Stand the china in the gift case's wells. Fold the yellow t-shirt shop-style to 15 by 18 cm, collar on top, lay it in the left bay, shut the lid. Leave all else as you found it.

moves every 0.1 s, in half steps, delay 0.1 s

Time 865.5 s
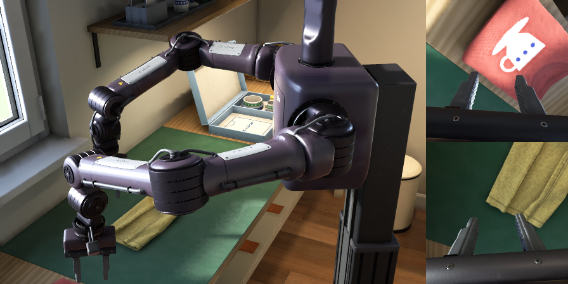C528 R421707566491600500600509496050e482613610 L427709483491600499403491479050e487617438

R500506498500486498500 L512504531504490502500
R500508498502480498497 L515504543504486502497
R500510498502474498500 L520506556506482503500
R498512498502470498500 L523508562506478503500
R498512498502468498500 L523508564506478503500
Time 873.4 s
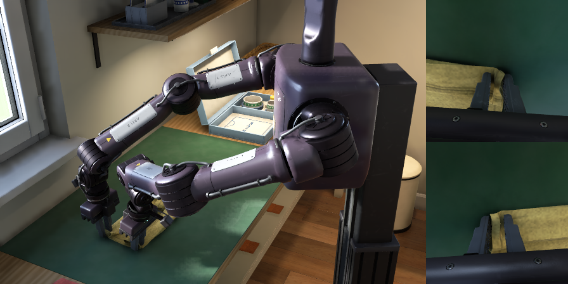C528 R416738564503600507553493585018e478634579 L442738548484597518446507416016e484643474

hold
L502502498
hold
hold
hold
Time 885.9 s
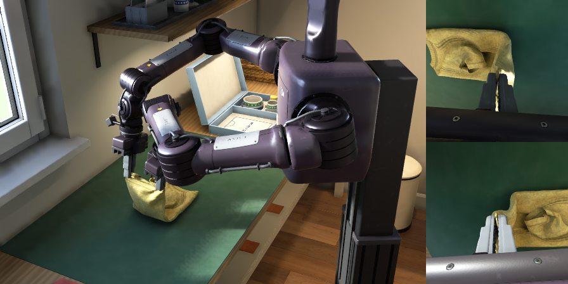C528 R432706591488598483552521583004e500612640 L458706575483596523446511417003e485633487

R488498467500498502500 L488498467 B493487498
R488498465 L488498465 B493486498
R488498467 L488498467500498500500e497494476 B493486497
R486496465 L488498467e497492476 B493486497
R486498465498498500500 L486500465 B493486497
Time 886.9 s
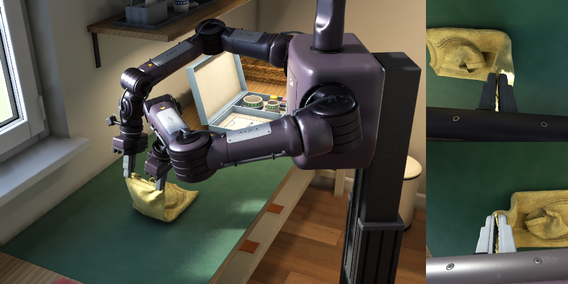C528 R432706591488598482552521583004e499613644 L458706575483596523446510417003e490632489

R488498465 L488498465500498500500 B492486498
R488496465 L488498467 B493486498
R488496465 L488498467 B494486498
R486498469 L488500469 B494487497
R489500471500498502500 L489500471502498500500 B494488497
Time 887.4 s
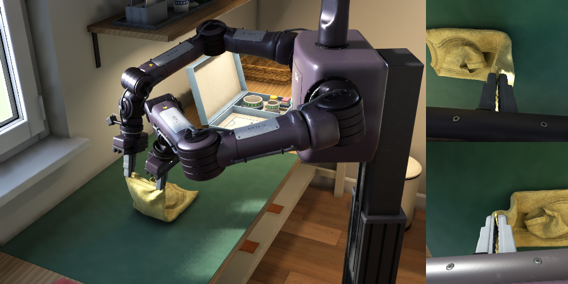C528 R432706591488598482552521583004e500614644 L458706575483596523446510417003e494632490

R491498471 L491498473 B494489498
R491498473 L493498473 B495489498
R493498475 L493498475 B495490498
R494498479 L492498479 B495491499
R494498483 L494498481 B496492499
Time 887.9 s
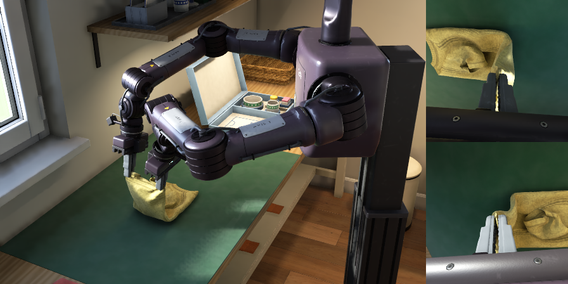C528 R432706591488598483552521583004e501615643 L458706576483596524446511417003e498632491

R496498482500498500500 L496498482500498500500 B497493499
R496498486 L496498486 B497494499
R497498488 L497500488 B498495499
R499498492 L499498490 B498497499
R499498494 B499498499
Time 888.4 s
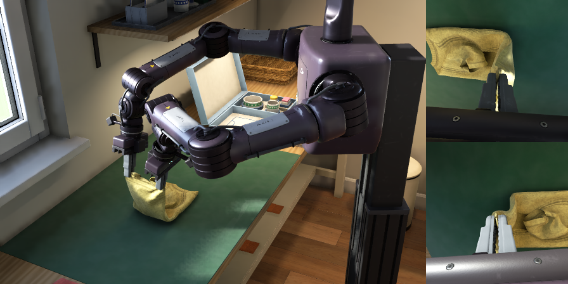C528 R432706592488598482551521583004e501615643 L458706576483596524446511417003e500632493

L502498496
hold
hold
hold
hold
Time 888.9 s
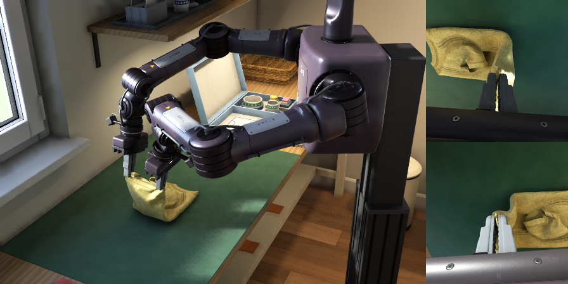C528 R432706592488598483552521583004e502615642 L458706576483596524446511417003e501632493

R506498503 L506498503
R509498507 L509498507
R514498515498500502500 L512498515498500500500
R519498522 L517498522496500502500
R523498530496500502500 L521500530496500502500
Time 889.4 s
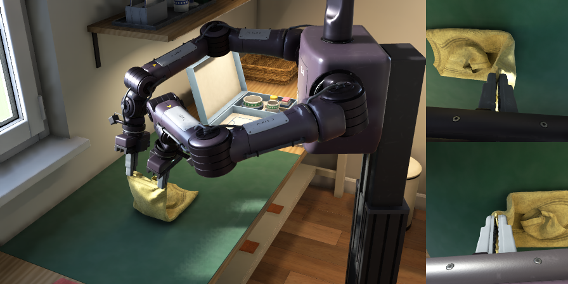C528 R434706594487598482552522583004e502615645 L459706578483596523446510416003e500632494

R526500533 L526502535496500502500
R528504537496500500500 L528504537494498503500
R528508537496500500500 L528508537
R529512539496500502500 L526512537496500502500
R528516537 L526516535496500502500
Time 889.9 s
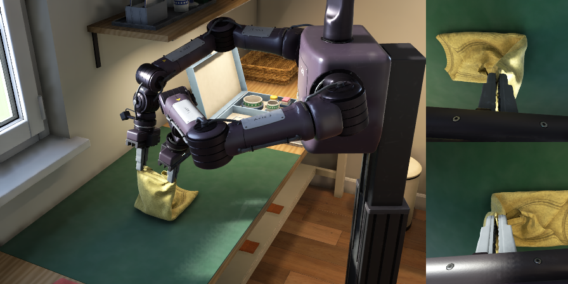C528 R441707604486597479551525582004e508616659 L466707588480596519446505416003e499633504

R526520535498500500500 L526520535
R524524534496500500500 L524522534498500502500
R524526532496500502500 L524526532496500502500
R524528532 L524528532496498502500
R523530530498500502500 L521530530
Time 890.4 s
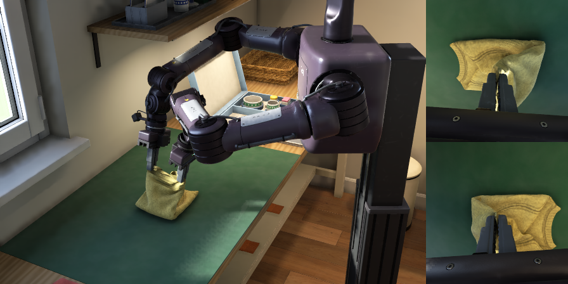C528 R447714614485596476551528581004e514619669 L472714598479597515446501416003e499636515

R521532526 L519532526498500502500
R517534524498500500500 L519534524e506506538
R517534522498500500500 L517532522498500502500e508508537
R516532520498500502500 L514532519498500502500
R514530517 L516532516498500500500
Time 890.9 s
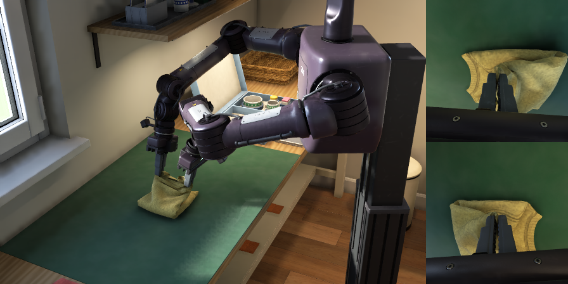C528 R451724621484595475551530581004e519623675 L477723606477597513447499415003e501639524

R511528513 L514530515498500500500
R510526513498500500500 L509526511
R507522509 L507520507
R507516505 L506516503
R506510501 L506510501
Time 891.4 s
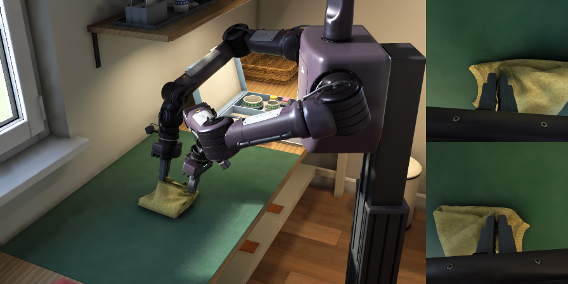C528 R454731625484595473551531580004e521626677 L479731610477597512447498415003e504643530

R504504500 L504504500
R502502500 L502502500
hold
hold
hold
hold
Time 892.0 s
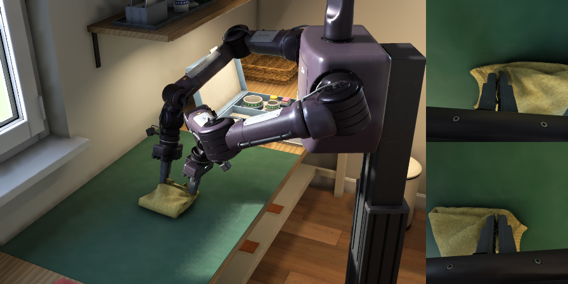C528 R454733626484595474551531580004e521627677 L479733610477597512447498415003e504644531

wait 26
R502498498500500500514 L504498498500500500515
hold
hold
hold
hold
hold
hold
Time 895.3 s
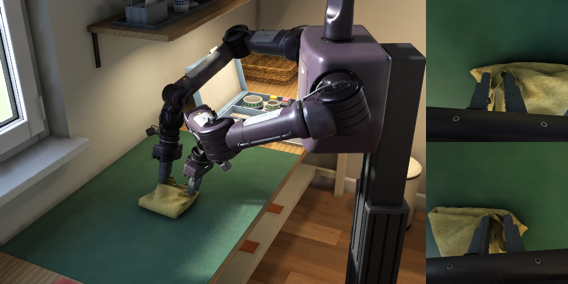C528 R454733626484595473551531580018e521627677 L479733610477597512447498415018e504644531

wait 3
R504496502 L502496500
R506494503 L504494502
R509490507e500490502 L507490505
R509484509502500500500 L509486509
R509476507504500500500 L509478511502500500500
R509472507506500497505 L509470507506500497504
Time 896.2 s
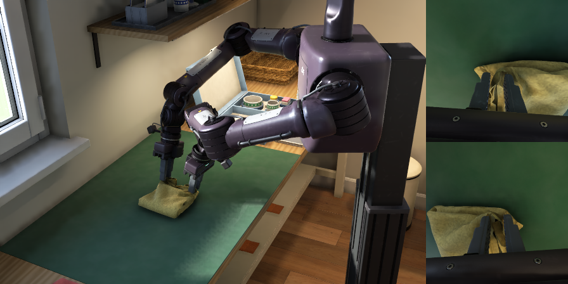C528 R455731627484595474551531580018e522625678 L480731612477597512447498415018e504644532

R500464498508500497500 L502464498506500497500
R494462487511500495514 L494464487506500497514
R487462473513500492500 L487464475506502497500
R482466464515500492515 L482466464504502496515
R477470458515500492500 L477468456504500496500
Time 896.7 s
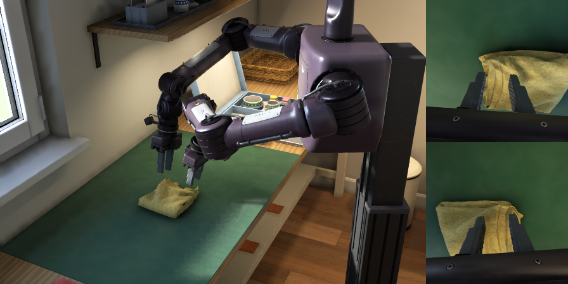C528 R454722626488598482552522583032e519620675 L479722610479596517446503416032e502641526

R475472455515500494505 L475474455502500498505e488480461
R472480451515500494500 L474482451500500498500
R472488451513500492500 L472488449500500498500
R472498449511500495500 L470498447
R472504447511500495503 L470504447500500498503
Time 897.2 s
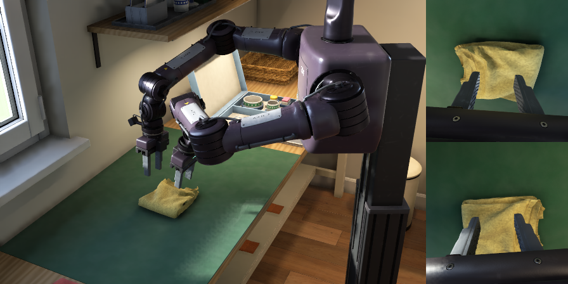C528 R447716613494600496553507585046e507618656 L472716598482597518446506416046e499637514

R475506453509500495500 L475506453
R477504460508500497500 L479504460
R487502473506502499500 L487502473
R494498483504500500500 L492500485
L497500492
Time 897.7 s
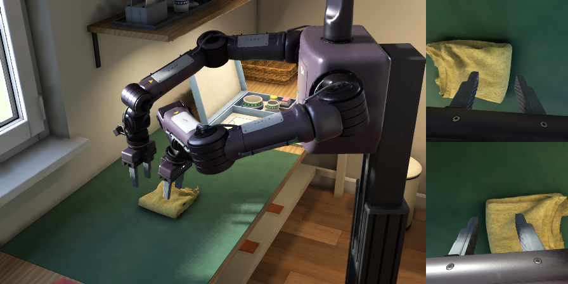C528 R439718602498600504553498584049e500621635 L465718586483597518446506416049e500637505

hold
hold
hold
hold
hold
R504504500 L504502500
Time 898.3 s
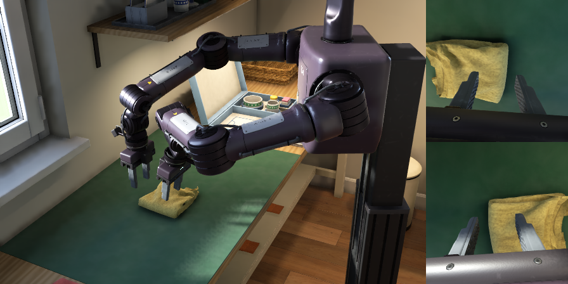C528 R439718601498600505553497585049e500621633 L464718585483597518446506416049e500637504

R504510500 L504508500500500498500
R506520499502502498500 L504518500
R506528499502502498497 L504526498500500500497
R506534499502500498500 L504534498500498500500
R506538499502500498496 L504538498500498500496
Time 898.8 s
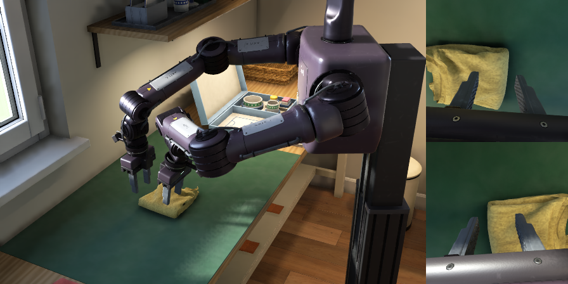C528 R439723601500600505554496584049e500624631 L464723585484597518447506416049e500639505

R508538499502500498500 L506536499
R508534499 L504532500
R506528499502500500500 L504528498
R506524499 L504524498
R504518500 L502518500
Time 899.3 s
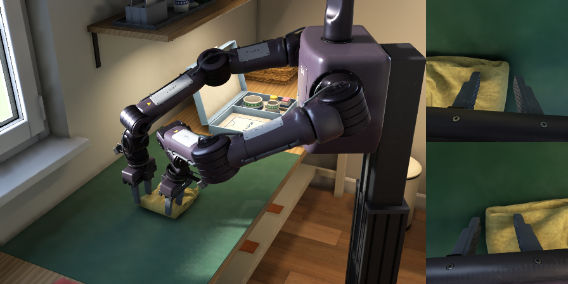C528 R440733601501600507553493584045e501631624 L465732585484597517447506415045e502644506

R506516501 L502514500e499500508
R504512502 L502512500
R506508501 L502508500
R506506501 L502506500
R506506501 L502506500
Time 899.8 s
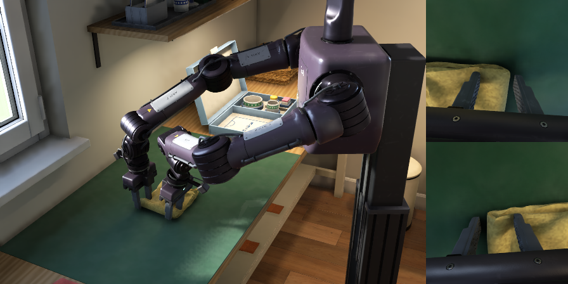C528 R440737601501600507553493584045e501634621 L465736585484597518447507415045e502645507

L504504500
R504502502
L502502500
hold
L502502500
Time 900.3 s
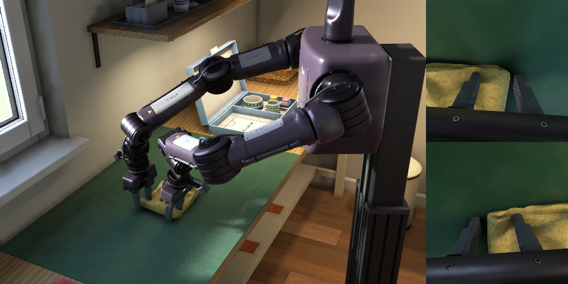C528 R440738600502600507554493584045e502635619 L465737585484597518447507415045e502645507

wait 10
R506500501500500500493 L502502500500500500493
R506500503500500500487 L502500500500500500487
R506502503 L504500502
R506500503498500502481 L504500504500498500480
R509500505
R506502503498500500485 L502502502498500500490
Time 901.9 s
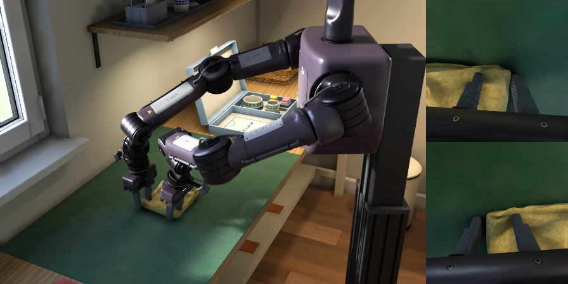C528 R440738601502600508554493584034e502635621 L465737586484597518448507415032e502645507

R504502502500500500500 L502502500498500500493
R506502499500500500493 L502502498500500500490
L502502500
R504502502500500500494 L502502502500500500495
R506500503 L504502502
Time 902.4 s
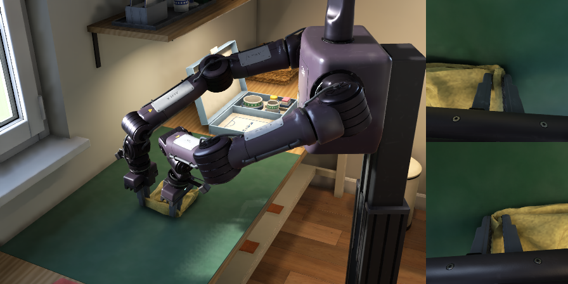C528 R441738602502600507554493584014e502635622 L466737586484597518447507415014e502645508

L504502502500500500495
R504502504 L504502502500500500495
R506502503 L504504502
hold
hold
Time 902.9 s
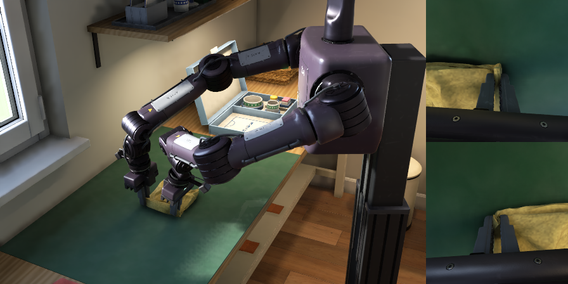C528 R441737602502600507554493584009e501634622 L466736587484597518447507415007e502645508

hold
R506500503 L504500500
R506496503 L504498500
R506490503 L504494500
R506486503498500502500 L506490499
R508478501 L506482497498500500500
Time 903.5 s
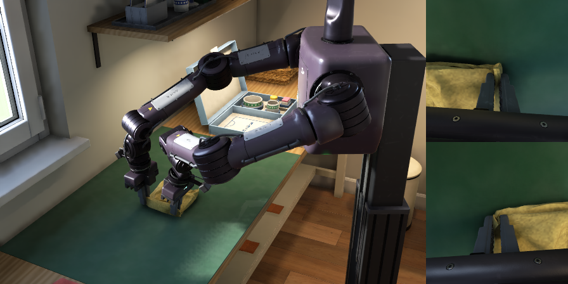C528 R441737602502600507554493584008e501633624 L466736587484597518447507415007e502645508

R510470499 L506474495
R511464495498504500500e497474512 L509468493498502500500
R515460492 L511464489498504502500
R519456492498506502500 L513458487498506502500
R523456491498508502500 L514456484496508500500
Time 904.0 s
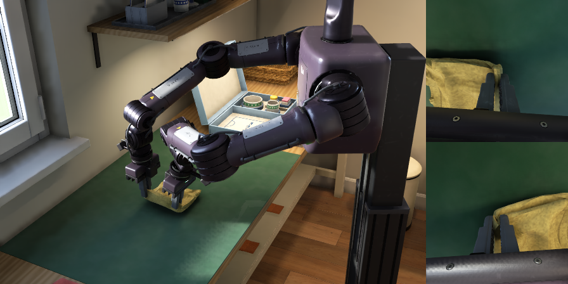C528 R443729601501600505555495583008e500626632 L468729586483597517446505416006e501642506

R525454491496510502500 L516454482496510502500
R527454489496510502500 L520454480496510502500
R529454487496512502500 L520454478496512502500e496472478
R530456485494514503500 L521456475496514502500e494460479
R531456488496516504500e507474527 L521458473494516505500e494452479
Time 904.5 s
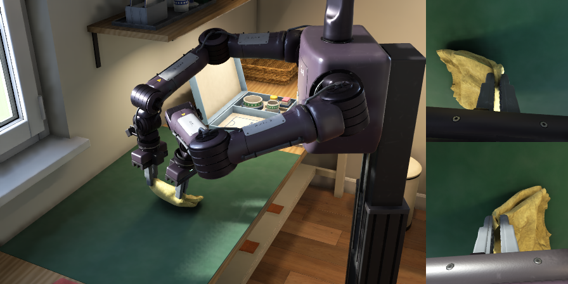C528 R449717598499600502563499578008e502620643 L472716581483597515438501421006e500636499

R533458488496516504500e506468521 L519458474494518505500e494446483
R535458488496518502500e508472521 L519458474496520502500e498446480
R537460488496522502500e508474519 L519458474496520502500e501458474
R535460488496524504500e510470519 L517460474496522504500e505458475
R533462490496524504500e510474517 L515462476496524504500e504452477
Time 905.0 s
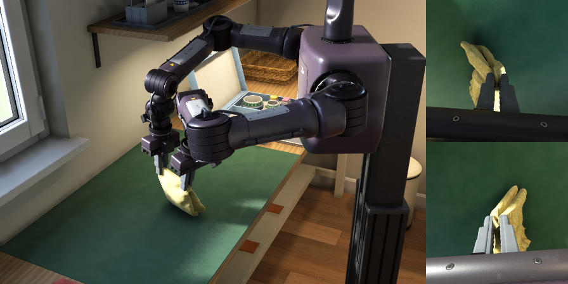C528 R458705595495600499575504566008e505611651 L477705574482597514426496433006e499622492

R531464490496524502500e510476513 L509464477496524502500e505460475
R529468493496526502500e507472507 L508466479496526502500e511474477
R527470493498526502500e507476505 L504468481498526502500e509480475
R526470495498526502500e506478503 L502470482498526502500
R524472495498526502500e506474501 L500474484498528502500
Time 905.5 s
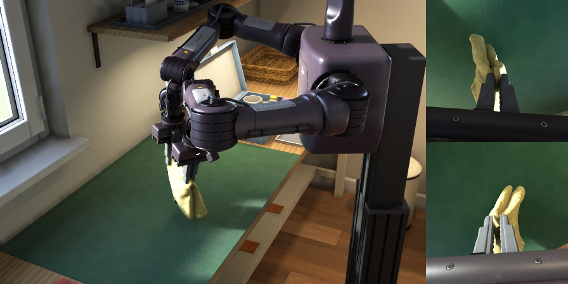C528 R466696593491600498588509546008e508604655 L479696568482597516412492453006e502613485

R524476495498526502500e504480498 L498476486498528504500
R522478496498526502500e504480496 L494476487500526504500
R520478496500528502500e506472495 L494478487500526502500
R519480494500528502500e503476492 L493480489498528502500
R519482494500526502500e503478492 L493482491498528502500
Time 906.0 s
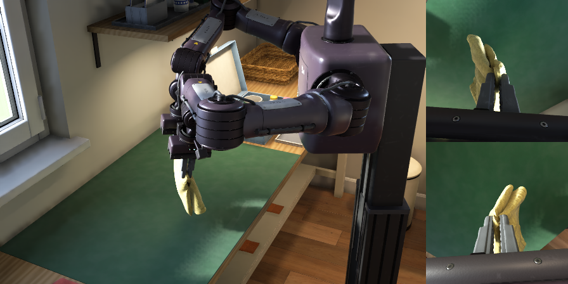C528 R471689592488599499597512521008e510596656 L478689564484597520403489477006e505609479

R516484496500524502500e503476490 L491484491500524502500
R514486496500522504500e503482492 L491488493500520504500
R512490497500518502500 L493490495500518504500
R510492497500514502500 L495490494500514502500
R506492497498510502500 L498492496500510500500
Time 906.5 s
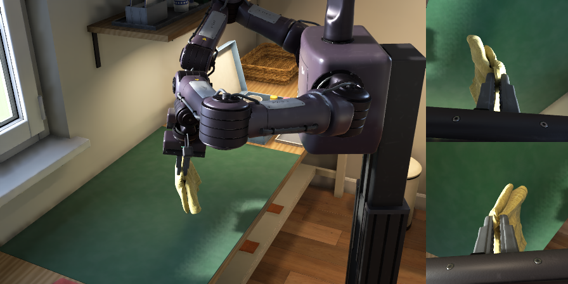C528 R475685591486599502599514500008e511591654 L475685561486596523401486499006e506607477

R506494499500506500500 L500496498500506500500
hold
R504500500500500500500 L502498500
R502500500
hold
hold
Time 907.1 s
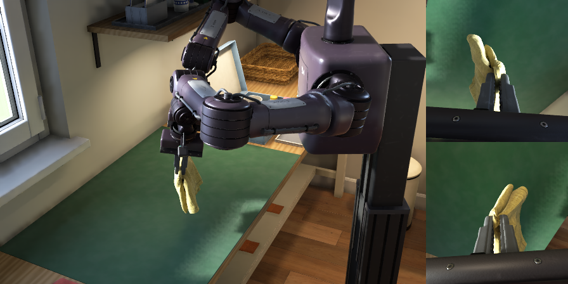C528 R476685590485599502599515495008e511591654 L474684561487596523401486504006e507606476

L502498500500502500500
hold
hold
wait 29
B500499499
B498494497
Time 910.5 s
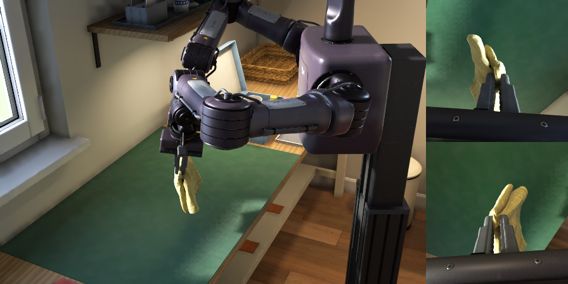C528 R476685590485599502599515495008e511591654 L474684561488596524401486504006e507606476

B496487493
L505498506 B493479489
R505498511 B491471485
B488464481
B486458477
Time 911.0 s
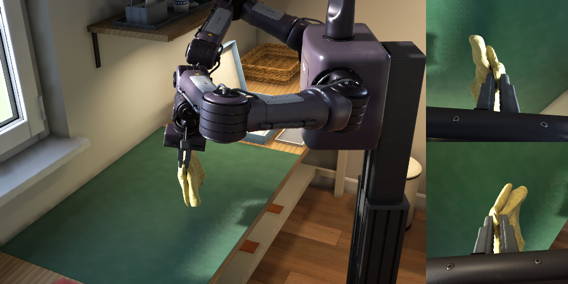C528 R479685602486599503599515492008e517591665 L477685573489596524401486507006e507606487

B484452474
B483447472
B481444470
B480441469
B479438467
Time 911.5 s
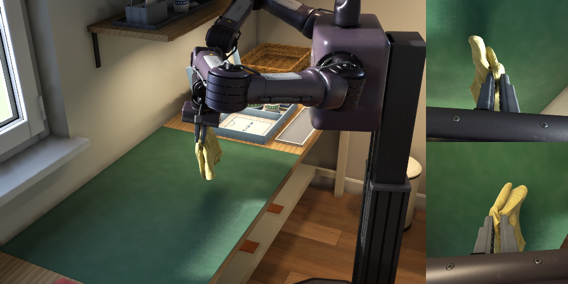C528 R494685640486599504597515482008e537591699 L489684611491596525402486517006e510606523

B478436466
B478436465
B479437466
B479438467
B479440468
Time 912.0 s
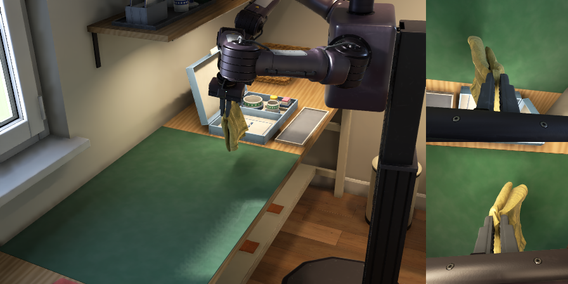C528 R518685687487599506594515469008e569591739 L509684659494596526406486530006e518606568

B481443469
B483448471
B484453474
B486458478
B488464481
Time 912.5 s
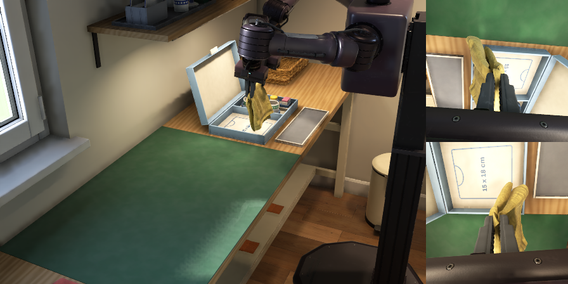C528 R544685725487599507590515459008e600591770 L532684698497596526410486541006e531606606

B490470484
B493477488
B496485493
B498493496
hold
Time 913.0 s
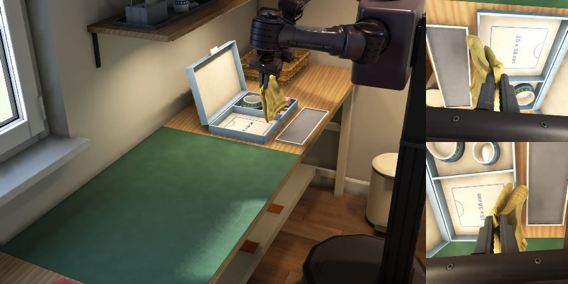C528 R559685742488599508587515454008e617591784 L545684715498596526412486545006e538606624

hold
R502498496
hold
hold
hold
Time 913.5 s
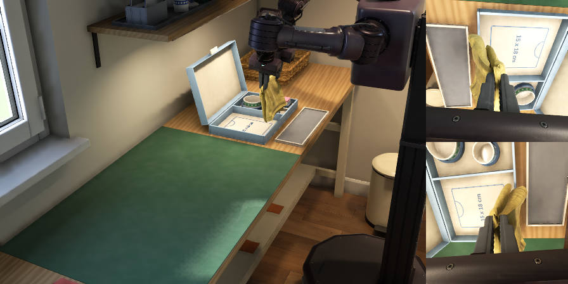C528 R558685741488599508587515454008e617591784 L545684715499596527412486546006e539606624

hold
hold
hold
hold
hold
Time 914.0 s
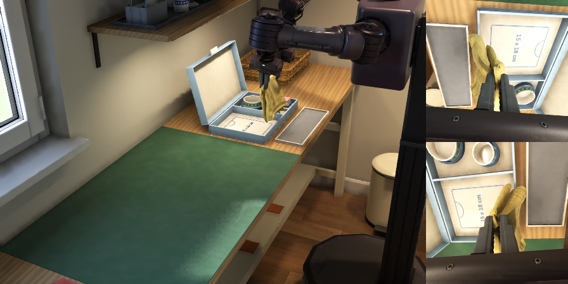C528 R559685742488599508587515454008e617591784 L545684715499596527412486546006e539606625

hold
hold
R498498500500500502500 L498498500500500502500
R494498503502500504500 L494500503502500504500
R487500508503500506500 L489500507503500508500
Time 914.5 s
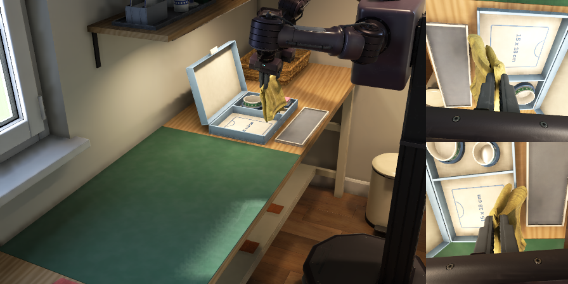C528 R558685742487599508587515454008e617591784 L545684716498596527412486546006e539606625

R481500512505500509500 L481500510505500509500
R474500517508502513500 L474500517508500513500
R466500518508502515500 L468502518508500515500
R462502520508500517500 L464502520508502517500
R458502523510500519500 L460502523510502519500
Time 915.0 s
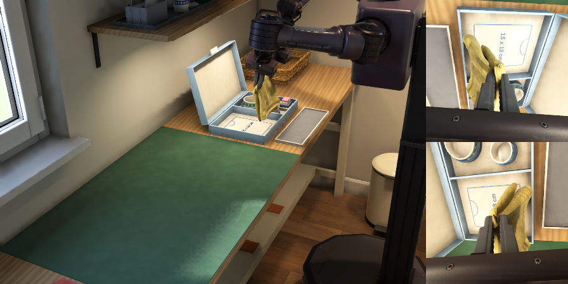C528 R552685745478597513585526454008e617592784 L538685719489594531414475544006e538607625

R458502523510500521500 L460502523510500521500
R458502521508500521500e493502495 L460504521510500521500
R460504521510500521500e491504495 L460504521510500521500
R462504520510500521500e489510495 L460504519512500521500
R464506518510500521500 L462506518512500521500
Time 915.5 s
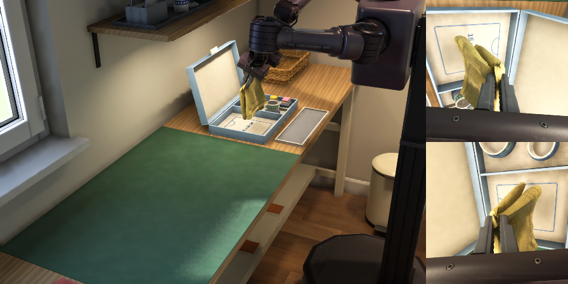C528 R539686752460589522578545458008e615593783 L527686725472587540421455542006e538609626

R462506518510500521500 L464506518510500521500e499508506
R466506518510500519500 L466506516508500519500
R472504515508500517500 L470504515508500517500
R475502513506500513500 L477504513508500515500
R481502510505500511500 L481500508507500511500
